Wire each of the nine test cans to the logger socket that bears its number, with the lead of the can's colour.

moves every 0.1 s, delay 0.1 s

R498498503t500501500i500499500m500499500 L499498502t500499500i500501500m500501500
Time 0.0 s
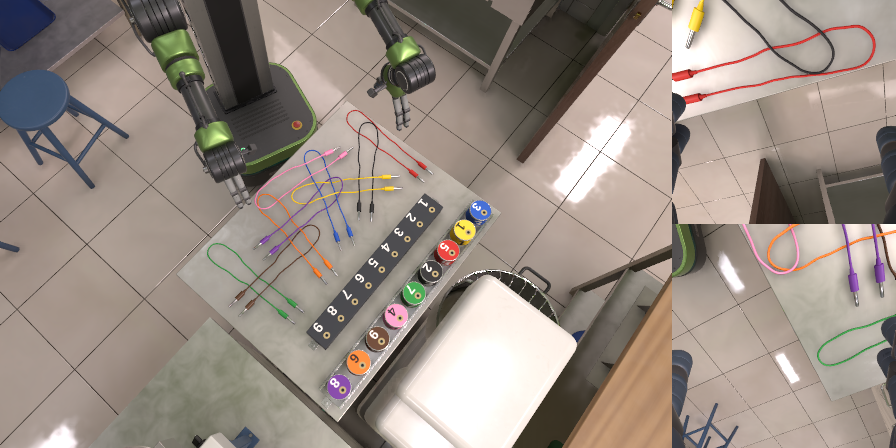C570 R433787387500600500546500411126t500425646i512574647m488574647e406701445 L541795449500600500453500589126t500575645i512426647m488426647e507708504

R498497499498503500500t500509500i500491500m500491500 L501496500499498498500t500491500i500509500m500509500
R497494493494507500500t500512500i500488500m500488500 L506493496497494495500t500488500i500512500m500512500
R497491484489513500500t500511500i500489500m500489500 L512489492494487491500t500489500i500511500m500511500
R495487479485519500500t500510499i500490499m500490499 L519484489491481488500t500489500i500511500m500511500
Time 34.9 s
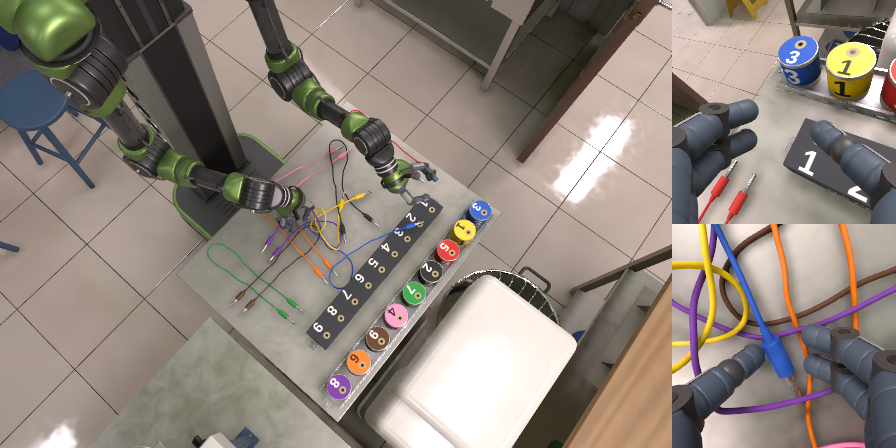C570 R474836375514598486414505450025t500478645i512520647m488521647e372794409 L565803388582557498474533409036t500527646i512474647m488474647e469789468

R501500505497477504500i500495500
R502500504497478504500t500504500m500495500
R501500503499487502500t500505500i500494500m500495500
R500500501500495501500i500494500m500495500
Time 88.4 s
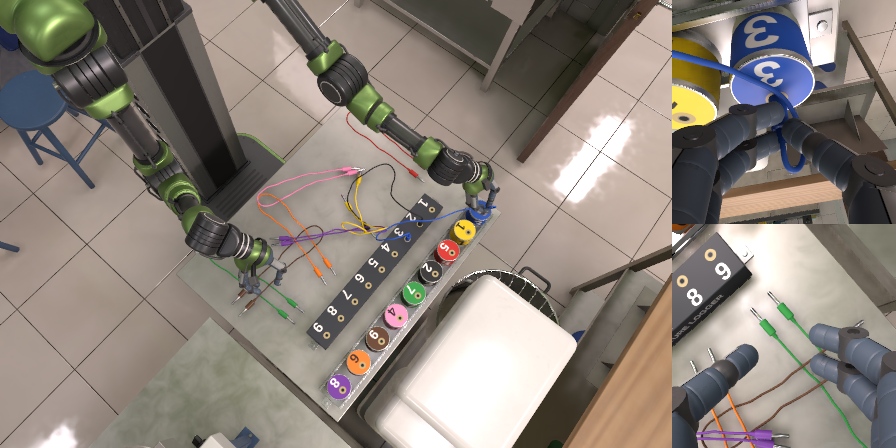C570 R458796319517591462404507475035t500473646i512526646m488526646e387793393 L609815379541585466581483556000t500507645i512491647m488492647e506758443

hold
L499494500
Lt500492497i500506498m500507497
Lt500491496i500507497
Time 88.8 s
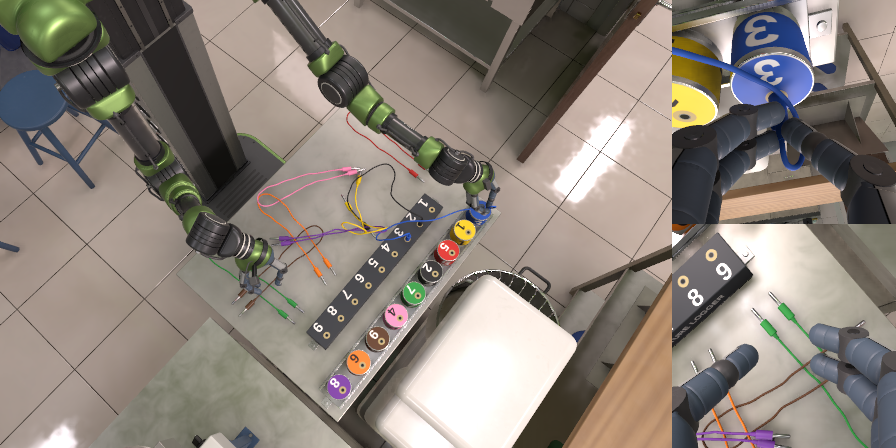C570 R458796319517591462404507475035t500473646i512526646m488526646e387793393 L609815379541585467581483556000t500507646i512492647m488491647e505759443

Lm500508496
Li500506497
R499500502497498502500 L499498499t500498498i500498500m500503498
R499501504494495504500 L499500499t500511500i500486502m500492499
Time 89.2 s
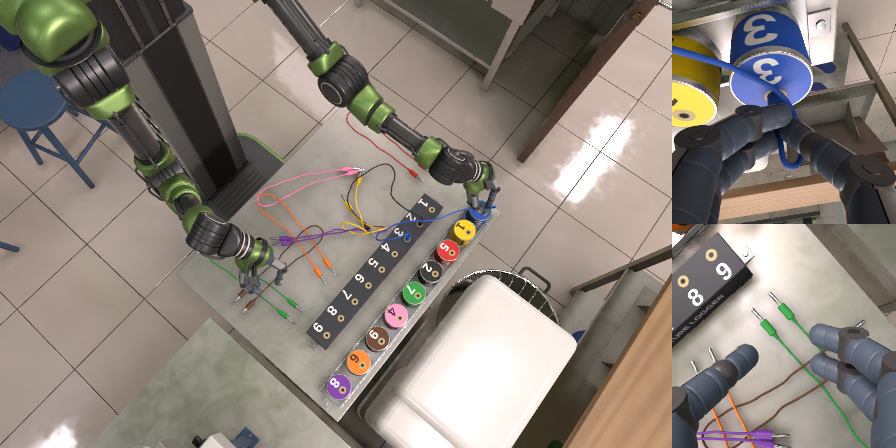C570 R458796319517591462404507475035t500473646i512526646m488526646e387793393 L609814379541585467581483556000t500506645i512496645m488491647e505759443

R500503508488488507500 Lt500520500i500479502m500484499
R501505511482482511500 L499499500t500521500i500477502m500483499
R501507515475475515500 L498495501t500514500i500482501m500488500
R501509518471469518500 L496489504t500506500i500493500
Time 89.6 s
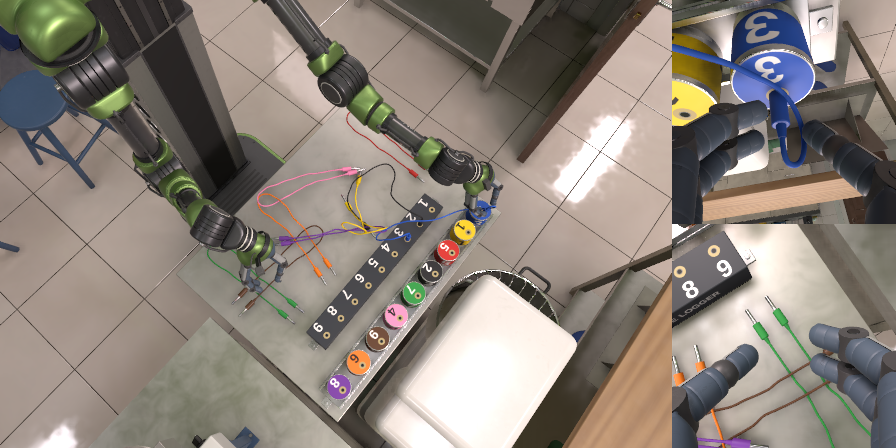C570 R458797321515586451408493461035t500473646i512526646m488526646e386793396 L609815379541585466581483556030t500524645i512477647m488477646e505758443

R501509520469464520500 L493476506
R501510520469460522500 L489464509499498502500i500501500
R500510519470458522500 L481455511494491508500
R500510519471457522500 L472454513489484515500
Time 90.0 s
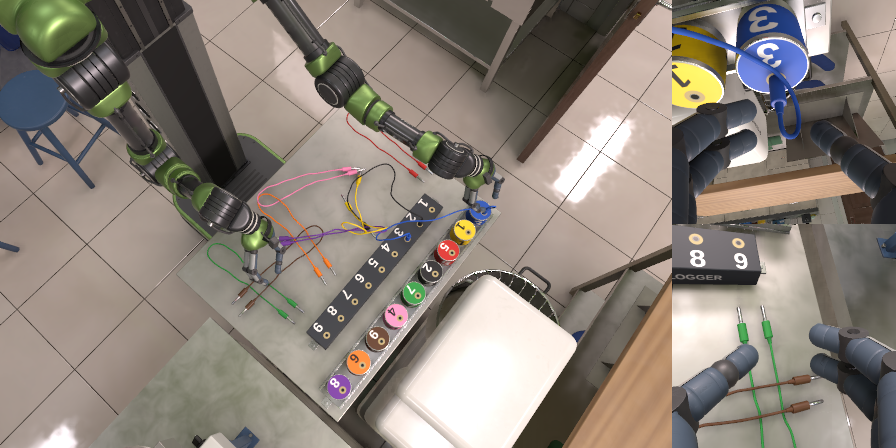C570 R459800327522568430437455436035t500473646i512526646m488526646e379794404 L607806381541585466580484557036t500527645i512473646m488474646e503762445

R500511518473456523500 L463464515484477523500
R500511518475455523500 L458477516481472529500
R501510517477453523500 L454489516478469532500
R501510516479453523500 L452496517477467533500
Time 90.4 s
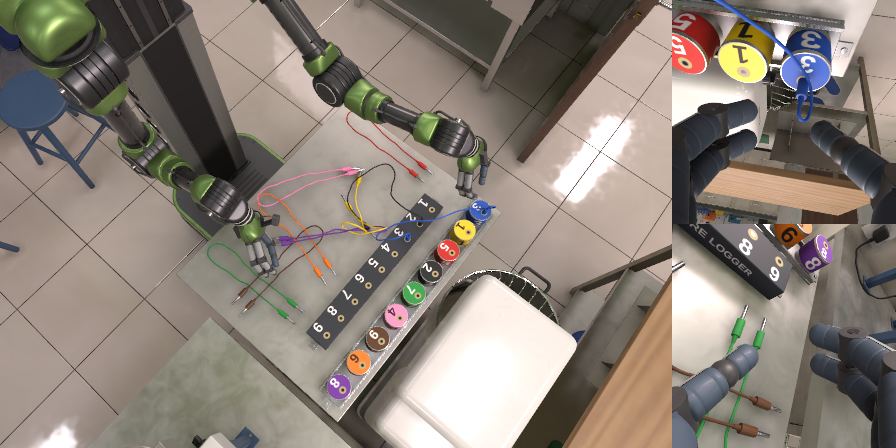C570 R460803333543554428489424436035t500473646i512526646m488526646e372794411 L594795386528587459562516577036t500527645i512474646m488474646e502764447

R500509515481452523500 L450499517475468532500
R500509515482453524500 L450501518473469530500
R500509515484453524500 L450503518471470526500
R501509514486453524500 L451505518469470524500
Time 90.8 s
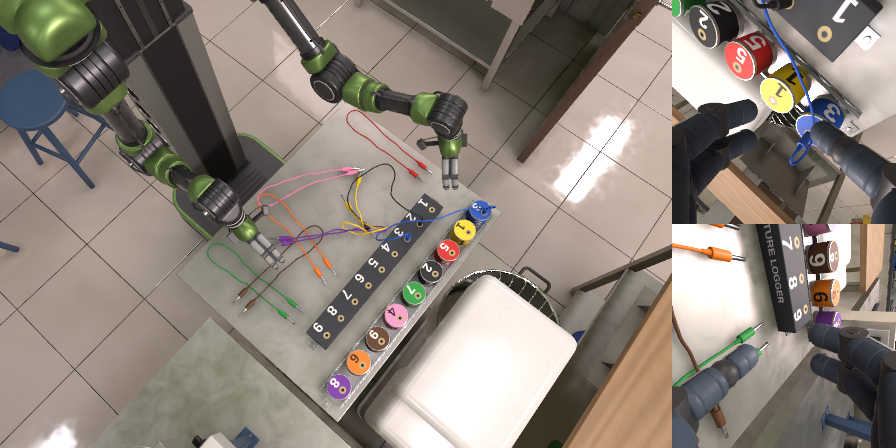C570 R461806338564555446541416464035t500473646i512526646m488526646e370794413 L578794391516580442519555581036t500527645i512474646m488474646e500770454

R502509513489453524500 L452506517469470524500
R502509513490453524500 L453507517469470526500
R502509513491454525500 L454508517471470531500
R502509512492454525500 L453509516473470535500
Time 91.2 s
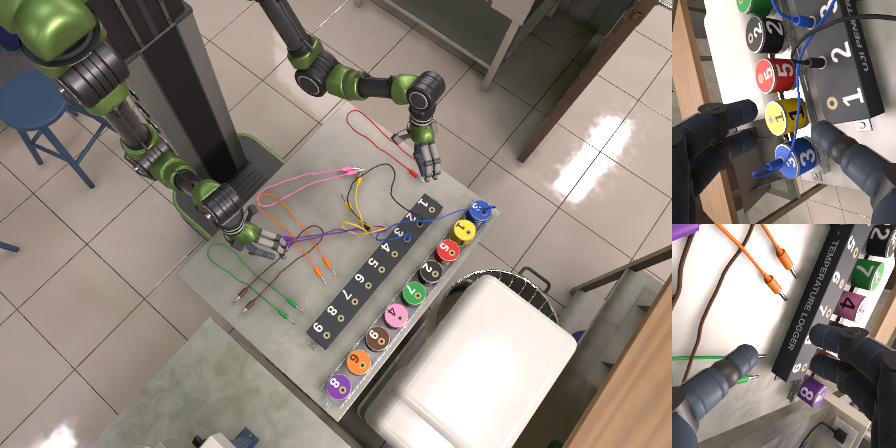C570 R461810343569568476572431507035t500473646i512526646m488526646e374795409 L562796396521560423474579555036t500527645i512474646m488474646e488782467

R503509512492454525500 L453511516476472539500
R503509512493454525500 L453513515480475541500
R503509512494455525500 L458517514484480538500
R503509513495456526500 L465519512488485533500
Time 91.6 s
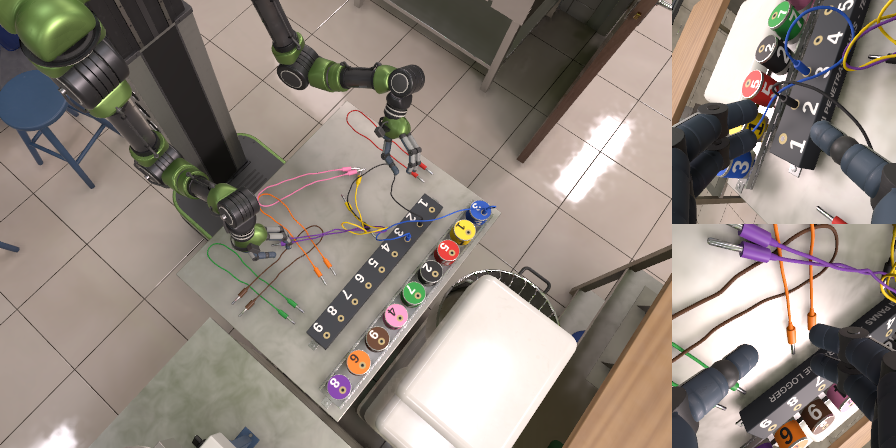C570 R462814348551586503572455552035t500473646i512526646m488526646e382794403 L546799401523548416428567519036t500527645i512474646m488474646e474790478

R504510513496457526500 L475518509493490524500
R504510513497458527500 L483513506496494516500
R505510512499460528500 L491508503498498509500
R504509511500464528500
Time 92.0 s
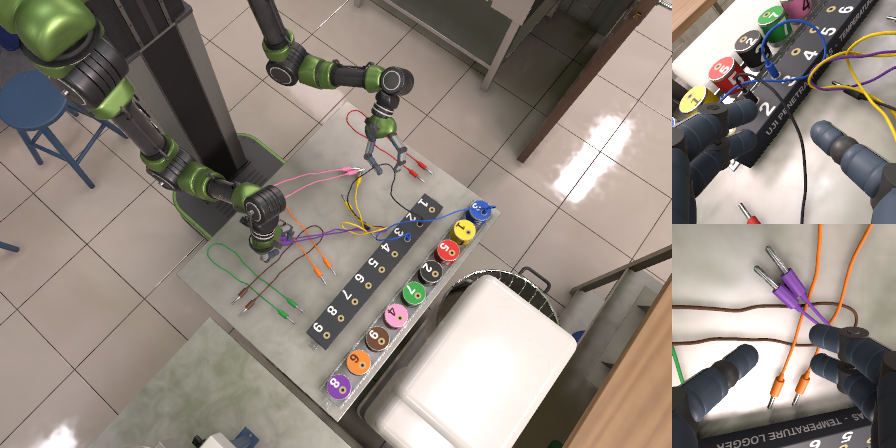C570 R463818352517597517548477585035t500473646i512526646m488526646e392793398 L538805404520547414411546504036t500527645i512474646m488474646e466793483

R503505508501475520500
R501502505501487511500
R499500502
hold
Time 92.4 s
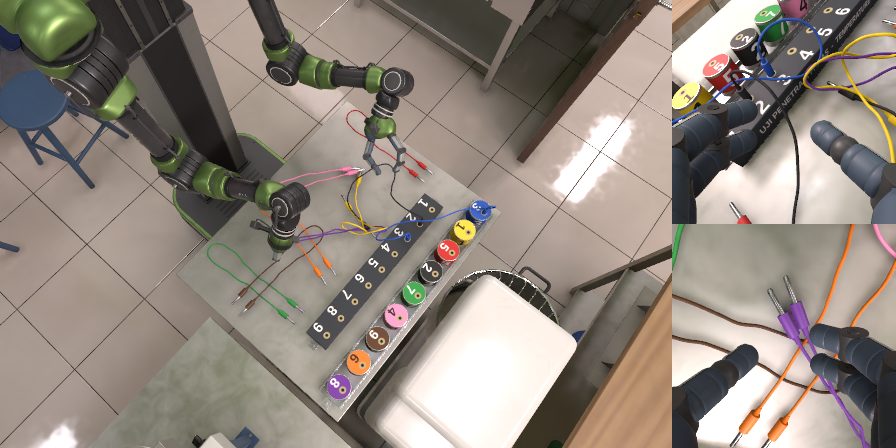C570 R464820355490598519527484595035t500473646i512526646m488526646e400791396 L538806404519547414410543504036t500527645i512474646m488474646e466793484

hold
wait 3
R499500500
hold
hold
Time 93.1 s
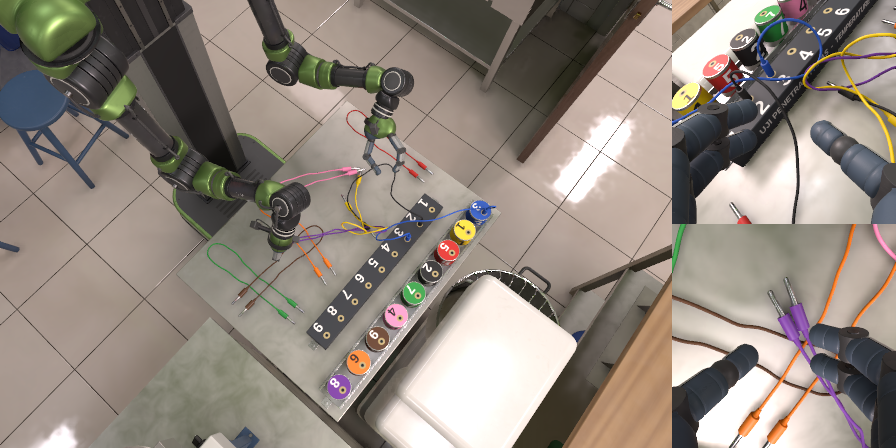C570 R464820355490598519526484595035t500473646i512526646m488526646e400791396 L538806404519547414410543504036t500527645i512474646m488474646e466793484

R501503504501489510500
R503507508503478521500
R505510511505470529500
R505511512506469532500
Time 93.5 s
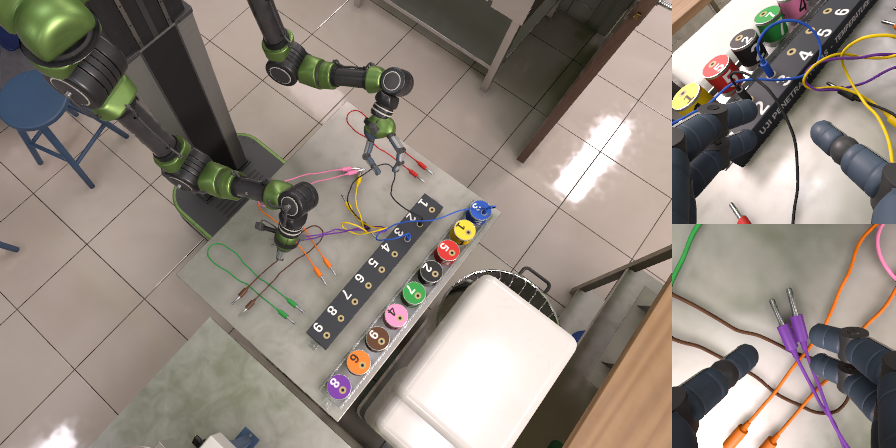C570 R464821356473595518514485598035t500473646i512526646m488526646e403790396 L538806404519547414410544504036t500527645i512474646m488474646e466793484

R504511512507469533500
R504512513507470532500
R503515512507474529500
R502519510505478524500
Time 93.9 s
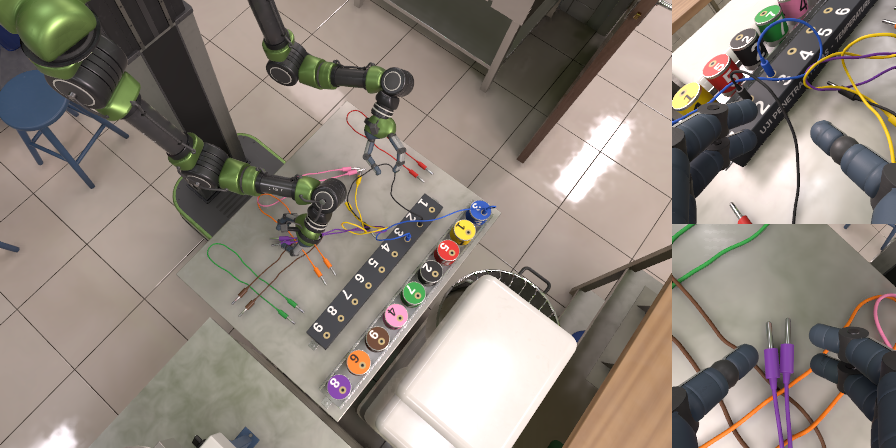C570 R465825360435575509486476596035t500473646i512526646m488526646e415785396 L538806404519547414410543504036t500527645i512474646m488474646e466793484

R501519507504484517500
R500517505503489511500
R499511502
hold
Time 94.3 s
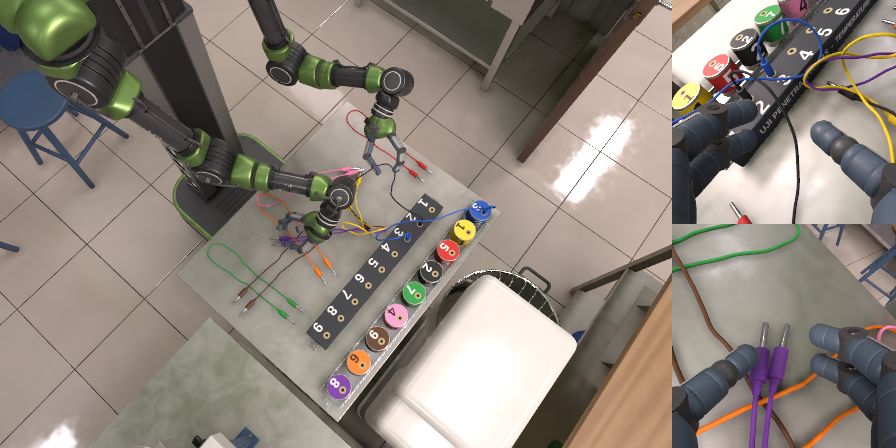C570 R465830362420561499475468591035t500473646i512526646m488526646e421782398 L538806404519547414410543504036t500527645i512474646m488474646e466793484

hold
hold
hold
R492501503500501500500t500505500i500496500m500496500
R485502505499502501500
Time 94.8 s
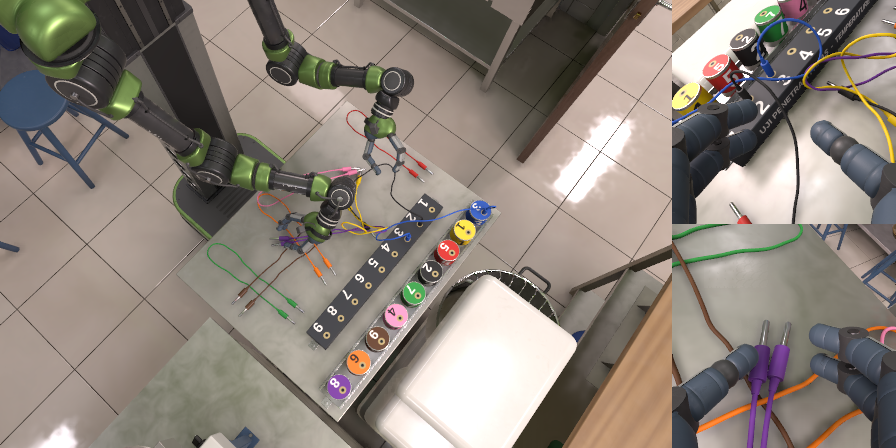C570 R465832362420559498473467591035t500473646i512526646m488526646e421782398 L538806404519547414410543504036t500527645i512474646m488474646e466793484

R479503508t500505500i500496500m500496500
R479503508500502501500t500502499i500499500m500499500
R484505505500502501500t500510496i500493498m500493498
R491507502t500503499i500498500m500498500
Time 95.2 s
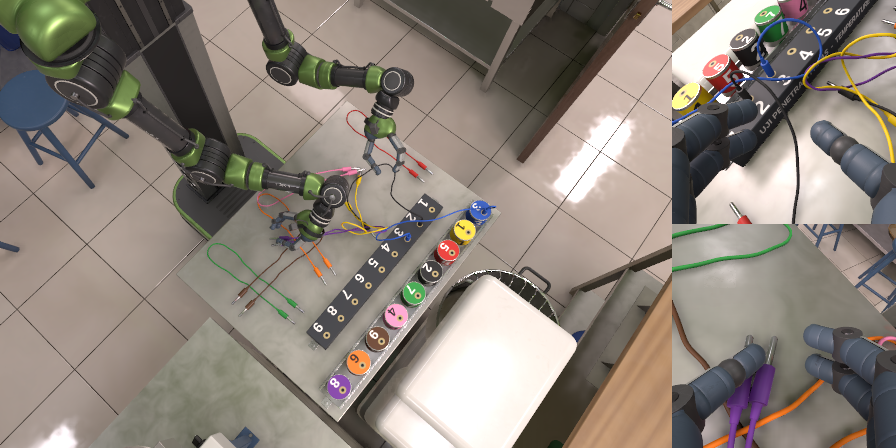C570 R459833365419558499476467591026t500479645i512522646m488522646e417785399 L538806404519547414410543504036t500527645i512474646m488474646e466793484

R497510501t500510497i500492498m500492498
R499511500t500496502i500502501m500502501
R499509500t500495502i500502501m500502501
R499507500t500491503
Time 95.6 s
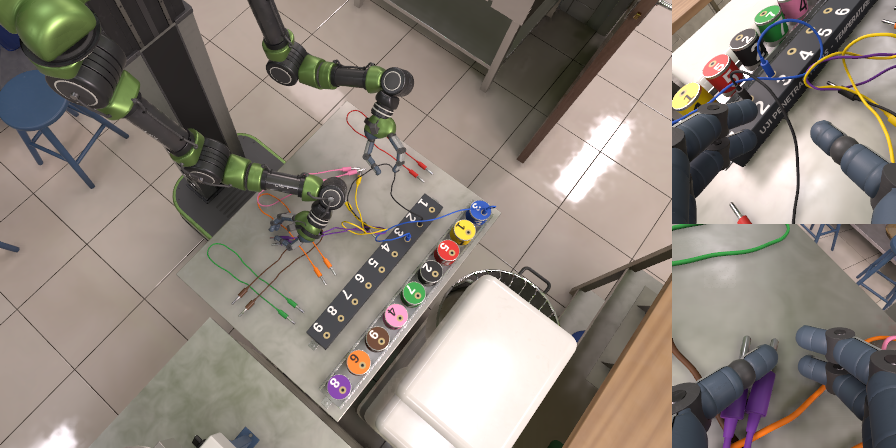C570 R458836365418558500477468592013t500487642i512517645m488517645e416785399 L538806404519547414410543504036t500527645i512474646m488474646e466793484

R499507497t500489504
R500507493t500487504
R501507490t500486505
R503507489t500483505
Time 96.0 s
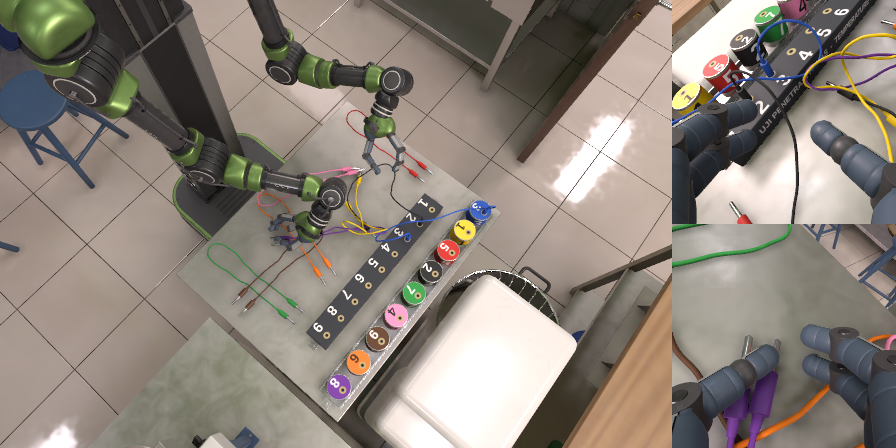C570 R458836364419558500477469592015t500488642i512520646m488520646e416785399 L538806404519547414410544504036t500527645i512474646m488474646e466793484

R507507492t500481505
R512507495t500477506
R514507498t500476506
R514508500t500474506
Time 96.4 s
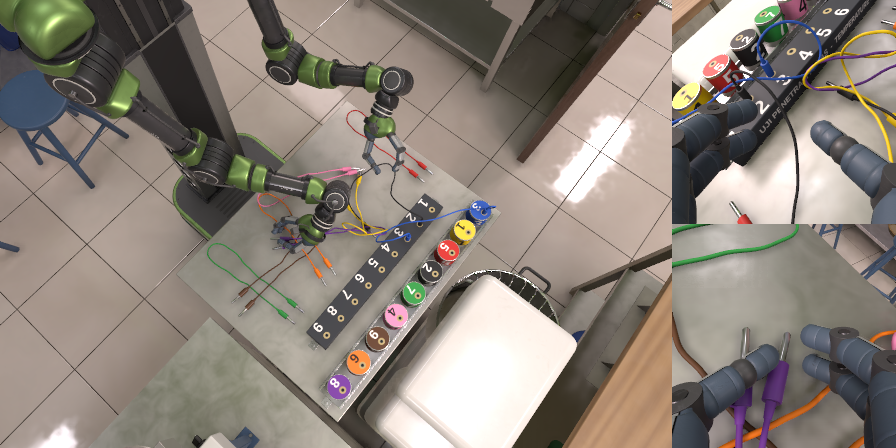C570 R461836362419558500477469592015t500488643i512520646m488520646e419783398 L538806405519547414410544504036t500527645i512474646m488474646e466793484

R511509499t500473505
R507510498t500471505
Rt500470505
R500510497t500469505
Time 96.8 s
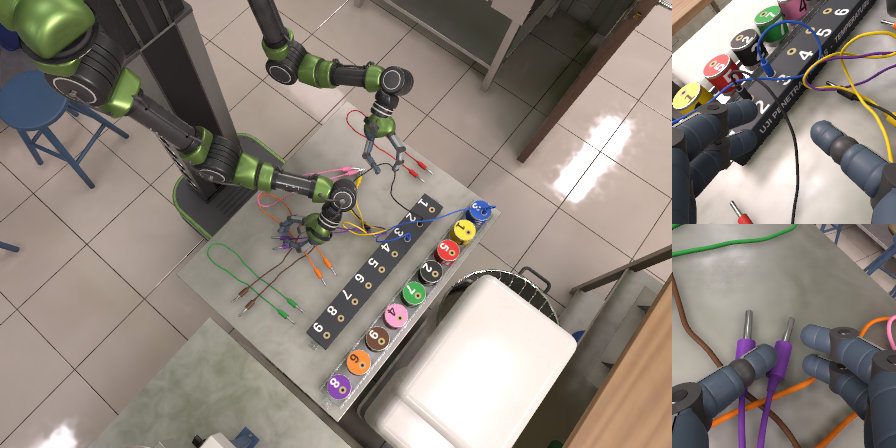C570 R465835363419558499477469592016t500486643i512520646m488520646e424781397 L538806405519547414410544504036t500527645i512474646m488474646e466793484

Rt500468505
Rt500470503
Rt500477502
hold
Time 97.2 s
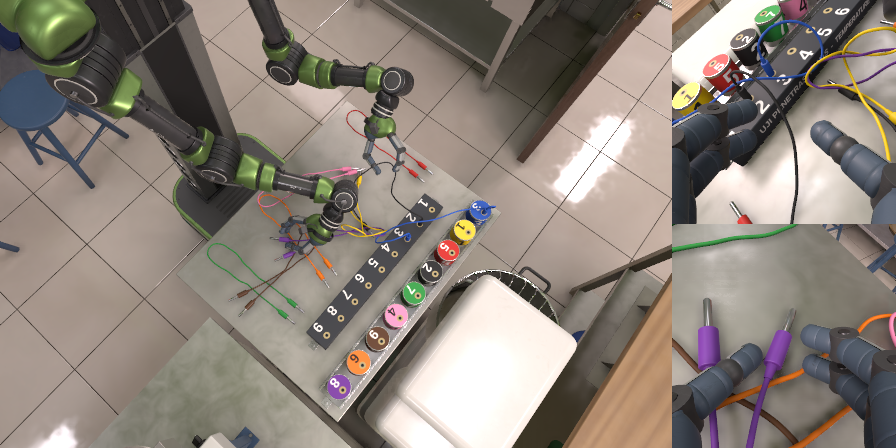C570 R466836363418558499477469592027t500476646i512520646m488520646e425780397 L538806404519547414410543504036t500527645i512474646m488474646e466793484

Rt500492502i500497500m500497500
R497504497502502500500t500502500
R497501496502505500500t500505500i500497500m500497500
R498501496502508500500t500503499
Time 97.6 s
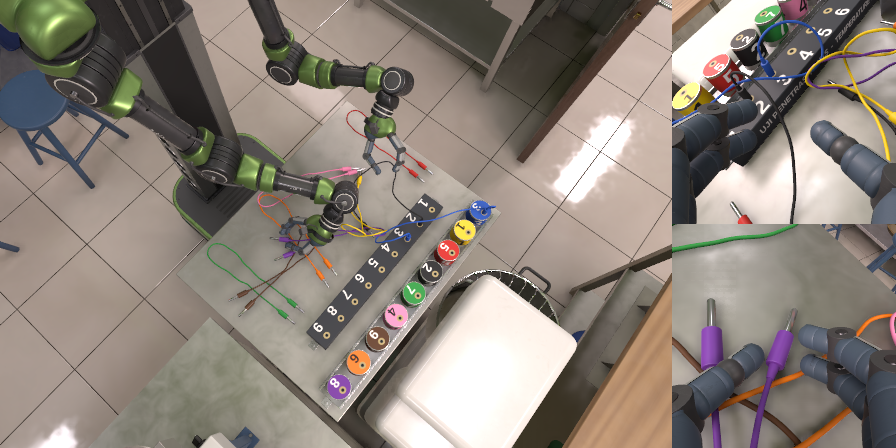C570 R466836362418558500478468592022t500478645i512518646m488518646e425780397 L538806404519547414410543504036t500527645i512474646m488474646e466793484

R498501497501508500500t500510496i500492497m500492497
R498503498501506500500t500518492i500485494m500485494
R498504499t500520491i500483493m500483493
Rt500512495i500490496m500489496
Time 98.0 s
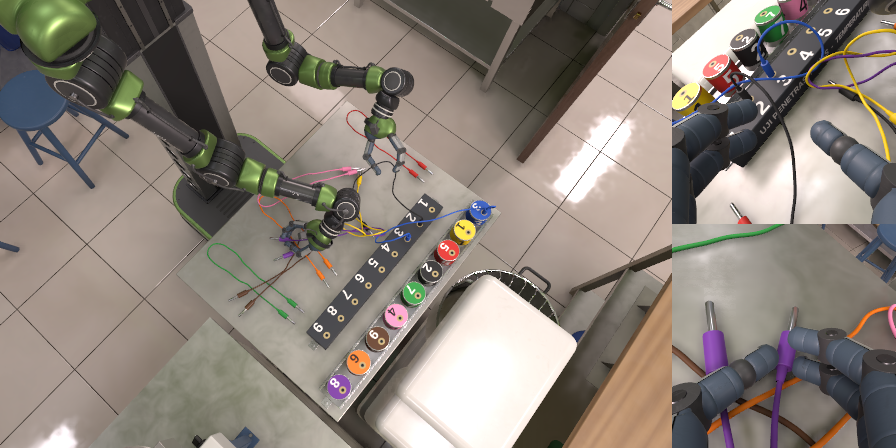C570 R466837361418557508486467593003t500490641i512508643m488512644e427778395 L538806404519547414410543504036t500527645i512474646m488474646e466793484

R499502500t500503499i500500501m500493498
R499502500t500497502i500507504m500497500
Ri500508504
Rt500497502m500498500
